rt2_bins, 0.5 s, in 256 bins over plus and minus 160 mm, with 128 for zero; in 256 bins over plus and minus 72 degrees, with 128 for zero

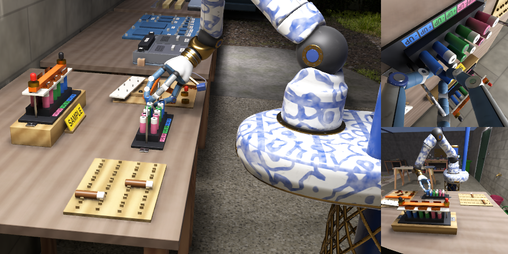R 473 -240 75, 61 47 -64, 50 40 77, 22, tips 0 -28 147, 13 4 150, -14 5 150. Base. Camera 269 1100 557, 6 -92 -39, -99 -9 5

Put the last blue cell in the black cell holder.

0 122 124 122 111 149 126 243 128 128 128 128 128 128 128 128 128 128 128 128
